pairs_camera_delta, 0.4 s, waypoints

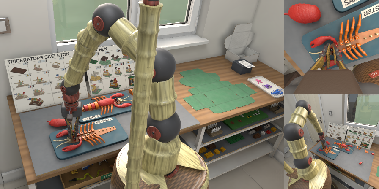R -342 192 1346, -9 82 56, 98 -1 18, 10. Base. Camera 1000, 9 -82 -56

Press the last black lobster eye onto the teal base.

position x=+0 y=+0 z=+0 grip=+15 | base forward=+0 left=+0 turn_left=+0.0
